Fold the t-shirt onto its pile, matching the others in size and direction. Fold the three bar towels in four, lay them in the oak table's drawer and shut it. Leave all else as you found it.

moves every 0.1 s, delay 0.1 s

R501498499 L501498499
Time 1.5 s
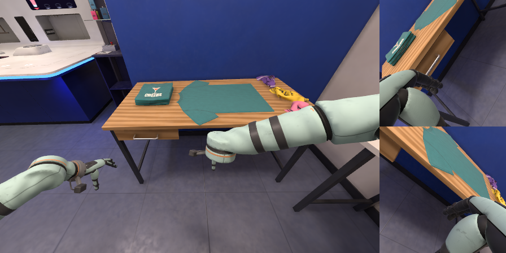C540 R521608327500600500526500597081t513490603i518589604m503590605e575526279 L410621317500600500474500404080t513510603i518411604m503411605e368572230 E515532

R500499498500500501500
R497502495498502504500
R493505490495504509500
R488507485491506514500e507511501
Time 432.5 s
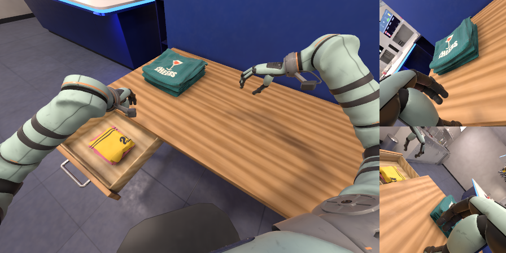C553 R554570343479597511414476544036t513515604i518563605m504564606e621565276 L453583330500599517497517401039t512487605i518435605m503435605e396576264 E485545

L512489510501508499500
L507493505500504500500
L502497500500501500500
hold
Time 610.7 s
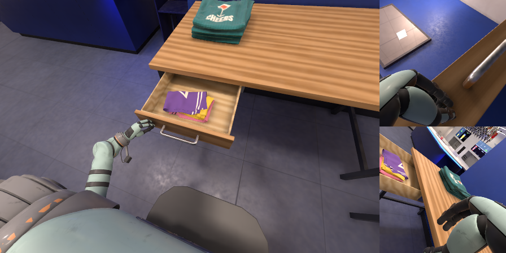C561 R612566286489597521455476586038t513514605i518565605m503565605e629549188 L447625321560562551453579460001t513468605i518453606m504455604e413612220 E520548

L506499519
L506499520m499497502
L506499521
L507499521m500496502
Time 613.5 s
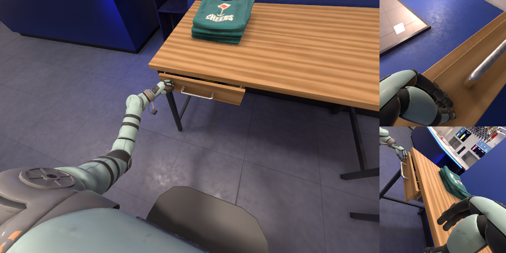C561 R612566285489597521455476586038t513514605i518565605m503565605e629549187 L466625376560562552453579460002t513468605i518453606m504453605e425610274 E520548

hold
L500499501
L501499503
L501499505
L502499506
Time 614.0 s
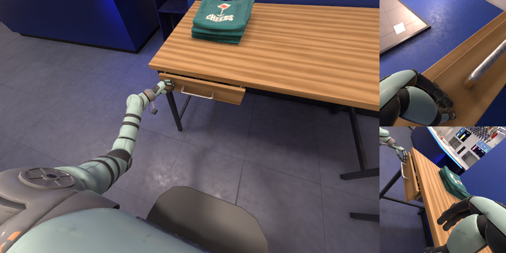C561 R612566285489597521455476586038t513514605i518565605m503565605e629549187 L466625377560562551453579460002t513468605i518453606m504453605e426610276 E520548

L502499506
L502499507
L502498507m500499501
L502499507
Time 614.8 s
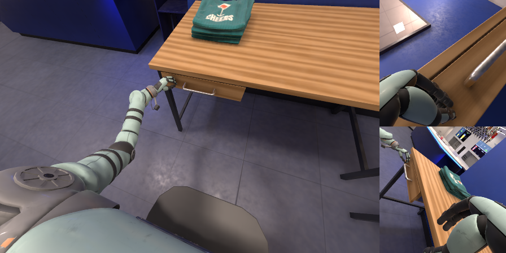C561 R612566285489597521455476586038t513514605i518565605m503565605e629549187 L468625383560561552453579460002t513468605i518453606m504453606e429607282 E520548

L501499505
L501499504m499498501
hold
Lm499497501
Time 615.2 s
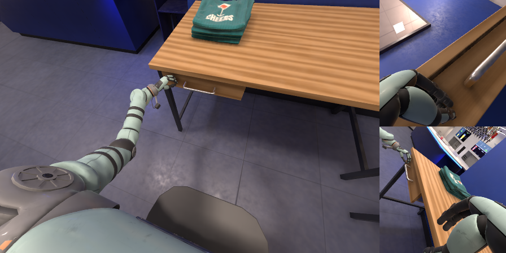C561 R612566285489597521455476586038t513514605i518565605m503565605e629549187 L469625385560562552453579460001t513468605i518453606m504455605e430606283 E520548

hold
Lm499496501
hold
L500499502m499495501
L500499503
Lm499494502
L500500504m499493503
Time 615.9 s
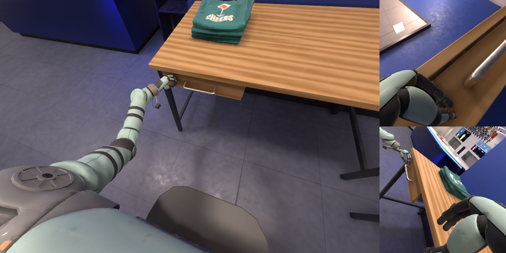C561 R612566285489597521455476586038t513514605i518565605m503565605e629549188 L469625385560561552453579461000t513468605i518453606m504456603e430606284 E520548

Lm499492504
Lm499491504
Lm498490504
L500500503
L499500502t500501500i500499500m498488504
L497500497m498487505
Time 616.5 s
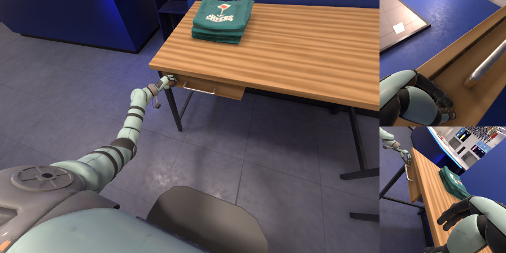C561 R612566286489597521455476586038t513514605i518565605m503565605e629549188 L469625385560561552453579461000t513468605i518453606m504456604e430606284 E520548

L495499491t500502500i500498500m498486504
L493497485t500502500i500498500m499488503
L492497480m500495501
R499498497501500500500 L491497478t500504500i500496500m501502498
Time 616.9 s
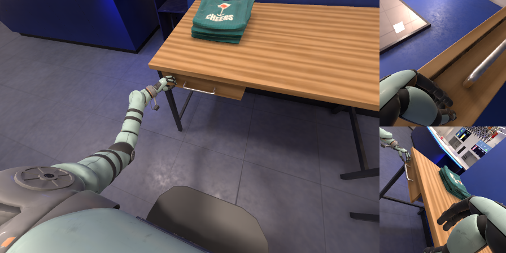C561 R612566285489597521455476586038t513514605i518565605m503565605e629549187 L467625380559562552453579460010t513470605i518452606m502442608e426609276 E520548

R499498498 L489496477499501501500t500502500i500498500m501507497
L488495477498502502500t500506500i500494500m501502498
L488494477497503503500t500502500i500498500m501502499
L489492476497504503500t500507500i500493500m501495500
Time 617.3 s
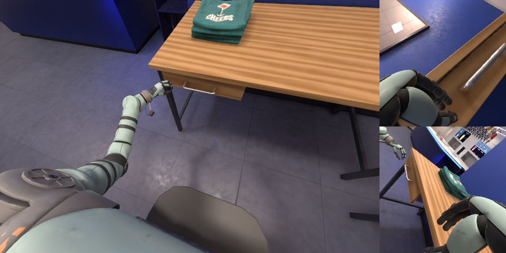C561 R612566285489597522455476586038t513514605i518565605m503565605e629550187 L462624370558565549450576459014t512474605i518448605m503446606e419611268 E520548

L489490476497504503500t500502500i500499500m500499500
L488489477497504504500t500507500i500494500m500494500
L488488478497504504500t500501500i500499500m500499500
L488486479498504503500t500506500i500494500m500494500
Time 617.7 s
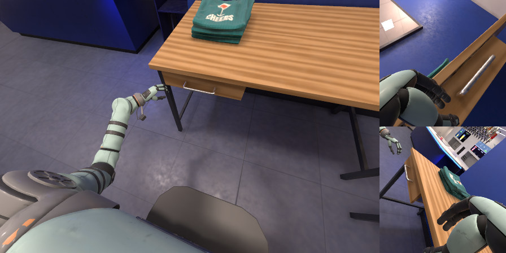C561 R612566285489597522455476586038t513514605i518565605m503565605e629550187 L457620360556571543443571458023t512479605i518443606m503442606e408609260 E520548

L489486480498503503500t500501500i500499500m500500499
L491486481497503503500t500506500i500494500m500494500
L492486483498503502500t500501500i500499500m500500499
L492488486498503502500t500506500i500494500m500494500
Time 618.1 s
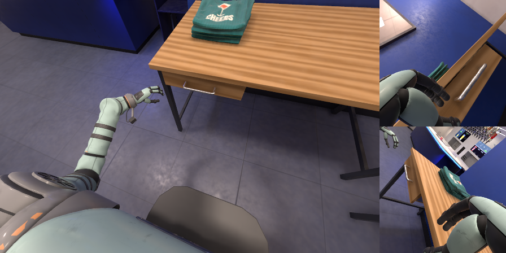C561 R612566285489597522455476586038t513514605i518565605m503565605e629550187 L453614351554575538438566458031t512482605i518439606m503439605e400605255 E520548

L493490489498502502500t500509500i500491500m500491500
L496493494
L498497498500501500500
L499498499
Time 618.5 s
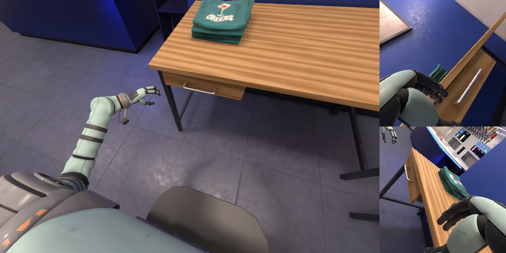C561 R612566285489597522455476586038t513514605i518565605m503565605e629550187 L451611347554577535435564458047t512490605i518430606m503430605e396603254 E520548

hold
hold
hold
hold
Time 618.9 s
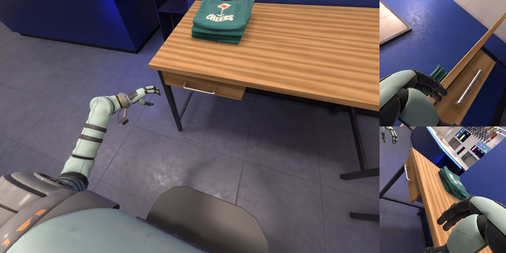C561 R612566285489597522455476586038t513514605i518565605m503565605e629550187 L450611347554577535435564459050t512492605i518429606m503429605e396603254 E520548

hold
hold
hold
hold
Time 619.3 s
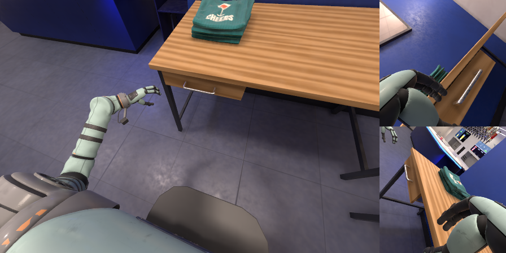C561 R612566285489597522455476586038t513514605i518565605m503565605e629550187 L450611347554577535435564459050t512492605i518429606m503429605e396603254 E520548

hold
hold
hold
hold
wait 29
done
